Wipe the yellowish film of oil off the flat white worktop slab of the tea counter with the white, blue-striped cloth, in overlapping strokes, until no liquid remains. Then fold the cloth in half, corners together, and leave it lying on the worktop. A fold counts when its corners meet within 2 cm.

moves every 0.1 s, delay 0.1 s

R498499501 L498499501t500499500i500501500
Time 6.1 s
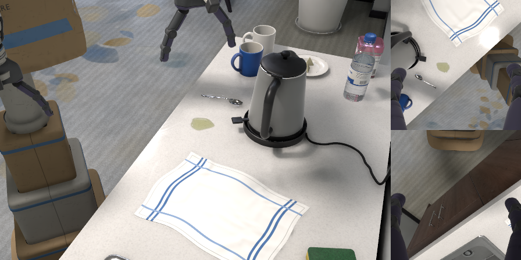C540 R396637425500600500593500536126t500426646i500574647e347550409 L498601436500600500407500464126t500575646i500426647e483530488

L488501504500495500500t500495500i500505500e500499504
L471506509500488500500t500495500i500505500e500495513
L461508512500485500500t500495500i500505500e499493516
L458509513500483500500t500496500i500504500e500495513
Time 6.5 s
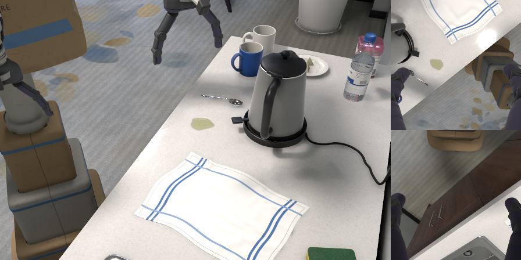C540 R396637425500600500593500536126t500426646i500574647e347550409 L493602437500600500410500456123t500570646i500431647e483529492

L469506509500487500500t500497500i500504500
R499499500 L485502504t500497500i500504500
Lt500497500i500504500
L499499501500500501500t500497500i500504500
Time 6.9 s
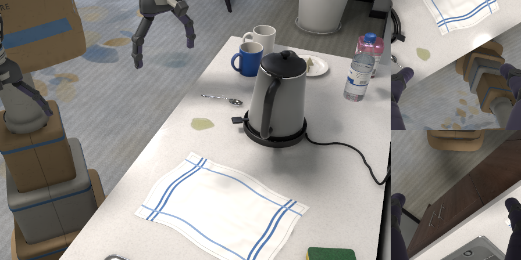C540 R396637425500600500593500536126t500426646i500574647e347550409 L481605440501600500419501441112t500565646i500437647e483527496

Lt500497500i500504500
L498498502t500497500i500504500
L501497503499498500500t500497500i500504500
L507496505498495499500t500497500i500504500
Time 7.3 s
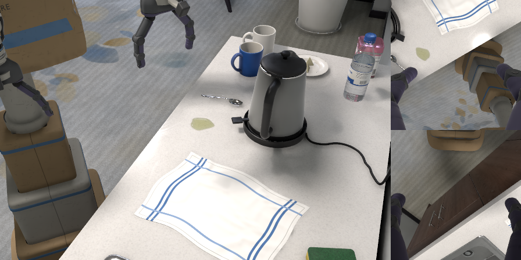C540 R396637425500600500593500536126t500426646i500574647e347550409 L481605441500600500420500440103t500561646i500441647e483527496

L513494507497491499500t500503500i500504500e501499510
L518493510497488499500i500504500e501498515
L523492514496485498500i500504500e503499519
L526492517495482499500i500504500e505501524
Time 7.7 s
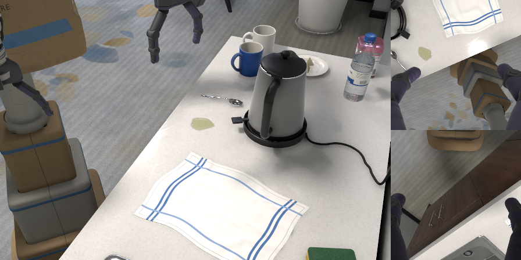C540 R396637425500600500593500536126t500426646i500574647e347550409 L488603444502600496430498429100t500562646i500446647e484527502

L528493521494480500500i500504500e505504528
L529495525493477500500i500504500e506506531
L529498527493475502500i500505500e506509533
L528503530493474504500i500505500e507513534
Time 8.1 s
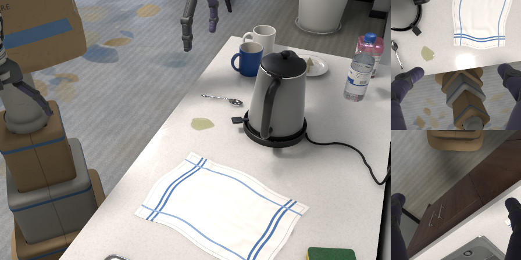C540 R396637425500600500593500536126t500426646i500574647e347550409 L502601454503599486457489410096t500563646i500451647e487529515

L525509530493473505500i500505500e508518534
L521514529493472507500i500505500e509523534
L515520526493473510500i500505500e509528531
L509526522493474512500i500505500e510533528
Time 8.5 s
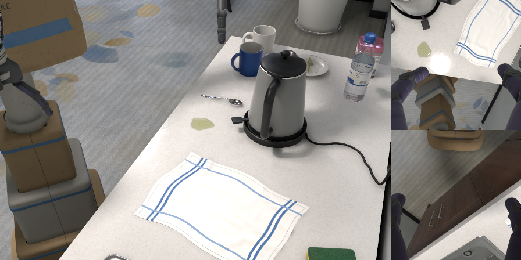C540 R396637425500600500593500536126t500426646i500574647e347550409 L513607466500597476498476403090t500563646i500457647e490537532

L502531515494476513500i500505500e511536522
L495535507495479515500i500505500e512539515
L488538499496481516500i500505500e512540508
L482537491498484516500i500505500e513540501
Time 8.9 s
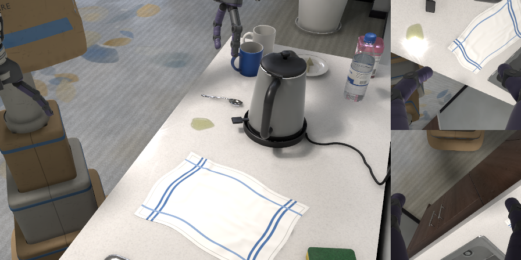C540 R396637425500600500593500536126t500426646i500574647e347550408 L514619471491594466533471410085t500563646i500462647e495553543

L476535483499487516500i500505500e515542492
L472531478500489514500i500505500e514539487
L470526475502492512500i500505500e513532480
L469521473503495510500i500505500e513524474
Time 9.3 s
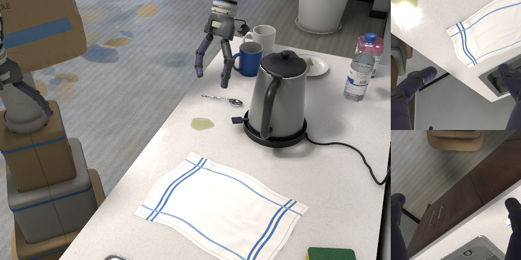C540 R396637425500600500593500536126t500426646i500574647e347550408 L503637462475588460559481422079t500563646i500468647e500571542

L468517472504496509500i500505500
L470511473505497506500i500506500
Re502500502 L472509476505498503500i500506500e508507467
L477505479505498500500i500506500e506498471
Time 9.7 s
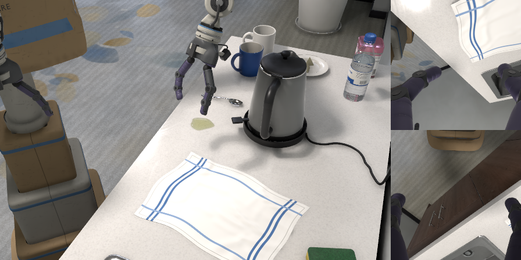C540 R396637425500600500593500536126t500426646i500574647e347550408 L490644450467588465565495424072t500563646i500474647e505580529

L480502480506498498500i500506500e505493467
L486501485506498496500i500506500e503490471
L492499489505498494500i500506500e501488475
L496496491504497493500i500506500e499484478
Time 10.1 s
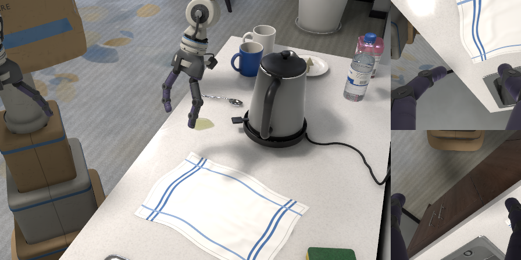C540 R396637425500600500593500536126t500426646i500574647e347550409 L483646442471591472567498426065t500563646i500481647e507578516

L499496493504497493500i500506500e500484482
L502495495503497493500i500506500e498486484
L504495496503497493500t500486500i500506498e498486486
L504495498502497494500t500476500i500516493e497486489
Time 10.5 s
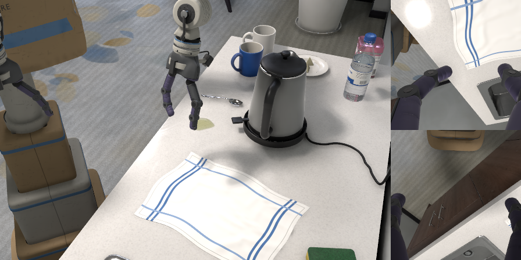C540 R396637425500600500593500536126t500426646i500574647e347550409 L484645439481595475570496429059t500563646i500488647e507571508

L504494499502497495500t500488499i500501500e497487491
L503495500501498496500t500495499e498492494
L502496500500499497500t500496500e498495495
hold
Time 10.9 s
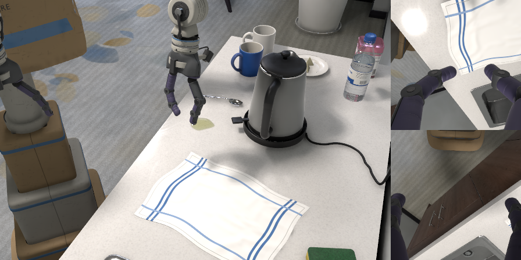C540 R396637425500600500593500536126t500426646i500574647e347550409 L487643438489597478573492432036t500545646i500492646e506566505

Lt500495500
Lt500495500
Lt500495500
Lt500495500
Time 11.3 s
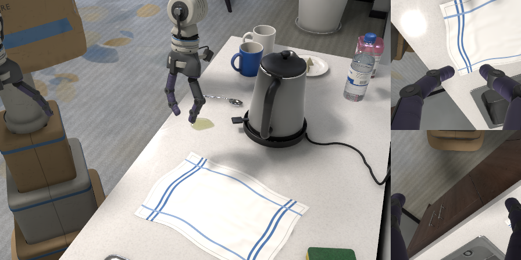C540 R396637425500600500593500536126t500426646i500574647e347550409 L487643438490597478572492432031t500538646i500491646e506565505

Lt500495500
Lt500495500
L497497501500499500500t500495500
L497497502t500495500
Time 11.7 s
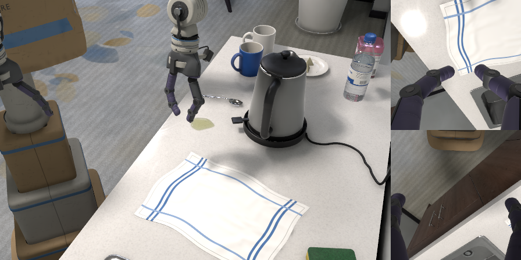C540 R396637425500600500593500536126t500426646i500574647e347550409 L487643438490597478572492432025t500533646i500491646e506565505

Lt500494500
L498498501t500495500
Lt500494500
Lt500494500
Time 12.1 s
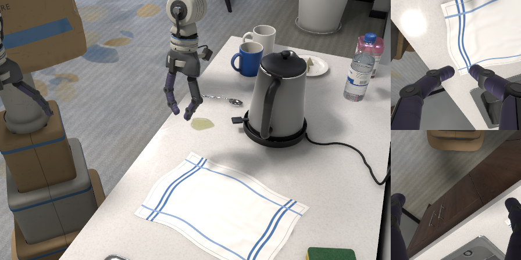C540 R396637425500600500593500536126t500426646i500574647e347550409 L487643438490597478573492432018t500525646i500491646e506565505

R498501501e502507499 L498501501t500494500e500506498
R498507501e502518496 L498506501t500494500e502517497
R499514501e503527495 L499513501t500494500e502528497
R499520501e503532496 L499520500t500494500e502533497
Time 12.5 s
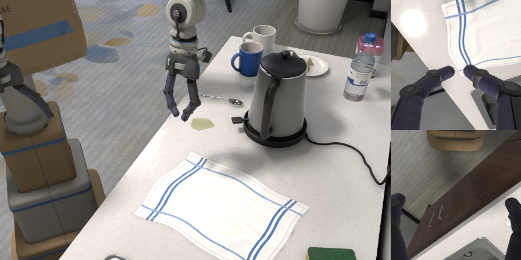C540 R396639425500600500593500536126t500426646i500574647e347553408 L486645438490597478573492432011t500518646i500491646e506569505

R498525501e503536496 L499525501t500494500e502536497
R498522501e503532497 L498522501t500492497i500511495e501533497
R499518501e502526498 L498518501t500498500i500499500e501528497
R498516501e502522499 L498515501i500497501e500524497
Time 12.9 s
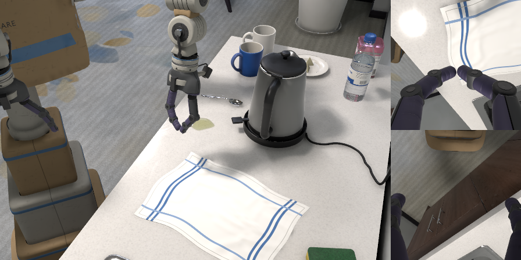C540 R396650425500600500593500536126t500426646i500574647e348568405 L487656438490597478573492432000t500509645i500495645e507583504

R498516501e502521500 L498515501e500522497
R498516501e501520500 L499515501e500523497
R499517501e501520500 L499516501e500523497
R499517501e501519500 L498518501e500522497
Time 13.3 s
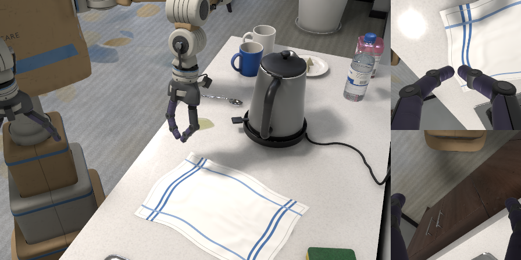C540 R396657425500600500593500536126t500426646i500574647e348577405 L487662438490597478573492432003t500510646i500490646e507594504

R498516501e501517501 L498516500e500518498
R498515501e500517501 L498514500e500518498
R498511501e500515501 L499510501e500517498
hold
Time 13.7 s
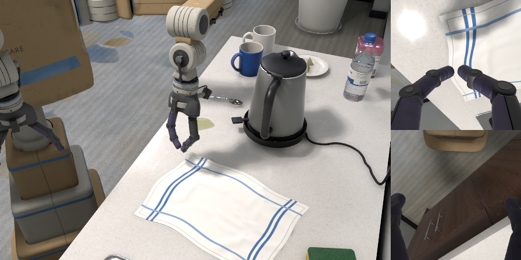C540 R396666425500600500593500536126t500426646i500574647e348585405 L487671438490597478573492432004t500510646i500490646e507603503

hold
L498499501
hold
hold
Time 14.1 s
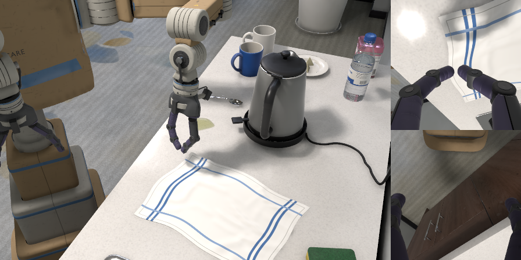C540 R396666425500600500593500536126t500426646i500574647e348587405 L487672438490597478573492432004t500510646i500490646e508604503

L508508498501499500500
L517517496501498500500e500499499
L521521496500497500500e500497501
L520519496499497500500e500503500
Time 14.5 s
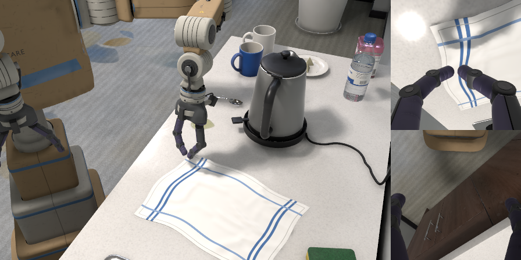C540 R396666425500600500593500536126t500426646i500574647e348587405 L492677437490597479574493434004t500510646i500490646e507605503

L513517498
L505514499500499500500
R498499500 L500512500
L499509500
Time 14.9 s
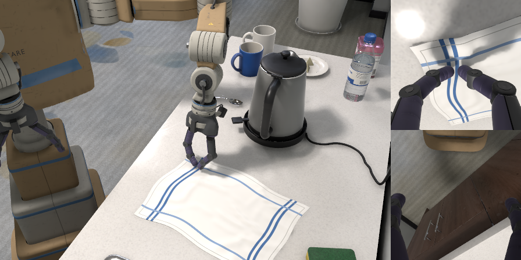C540 R396666425500600500593500536126t500426646i500574647e348587405 L497685436490597479576494435004t500510646i500490646e508606503

L499505501
hold
hold
L499503507i500498502
